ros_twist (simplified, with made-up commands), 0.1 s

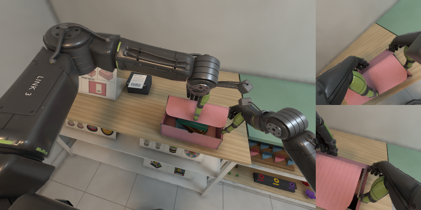R 508 -141 94, 2 43 -90, 99 -10 -2, 75, tips 16 1 125, 21 92 125, 4 91 125, -12 92 121, -27 90 109. L 483 -20 169, -10 0 -100, -99 3 10, 82, tips 15 0 125, 21 -97 126, 4 -97 125, -12 -95 122, -27 -91 108. Base. Head 16 47. Camera 98 20 571, 66 19 -73, 27 -96 0

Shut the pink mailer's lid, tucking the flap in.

right_twist: {linear: {x: 0.000, y: 0.000, z: 0.000}, angular: {x: 0.00, y: 0.00, z: 0.00}}
right_gripper: {position: 0.072}
right_thumb: {thumb_x: 0.000, thumb_y: 0.000, thumb_z: 0.000}
right_index: {index_x: 0.000, index_y: 0.000, index_z: 0.000}
right_middle: {middle_x: 0.000, middle_y: 0.000, middle_z: 0.000}
right_ring: {ring_x: 0.000, ring_y: 0.000, ring_z: 0.000}
right_little: {little_x: 0.000, little_y: 0.000, little_z: 0.000}
left_twist: {linear: {x: 0.022, y: 0.002, z: -0.063}, angular: {x: -0.04, y: -0.64, z: 0.00}}
left_gripper: {position: 0.076}
left_thumb: {thumb_x: 0.000, thumb_y: -0.012, thumb_z: -0.004}
left_index: {index_x: 0.000, index_y: 0.000, index_z: 0.000}
left_middle: {middle_x: 0.000, middle_y: 0.000, middle_z: 0.000}
left_ring: {ring_x: 0.000, ring_y: 0.000, ring_z: 0.000}
left_little: {little_x: 0.000, little_y: 0.000, little_z: 0.000}
cmd_vel: {linear: {x: 0.000, y: 0.000}, angular: {z: 0.00}}
head: {pan: 0.00, tilt: 0.00}
